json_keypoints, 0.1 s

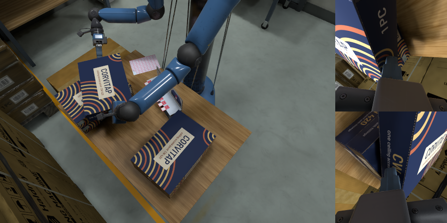R 407 -329 841, 59 49 -64, 23 66 71, 0. L 616 -33 844, -2 -67 -75, 69 53 -49, 0. Base. Camera 850 471 1694, -40 -31 -86, -59 80 -1
{"right": {"points": [335.9, -387.9, 918.5, 404.3, -335.8, 834.2, 408.8, -322.5, 848.4]}, "left": {"points": [617.9, 47.2, 933.5, 622.9, -27.5, 839.1, 609.1, -38.1, 849.0]}, "base": [0.0, 0.0, 0.000]}

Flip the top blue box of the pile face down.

{"right": {"points": [338.3, -384.9, 918.5, 407.3, -331.6, 835.5, 411.6, -318.4, 849.9]}, "left": {"points": [615.5, 42.9, 932.9, 618.8, -33.2, 839.6, 605.0, -43.6, 849.7]}, "base": [0.0, -0.2, 0.000]}
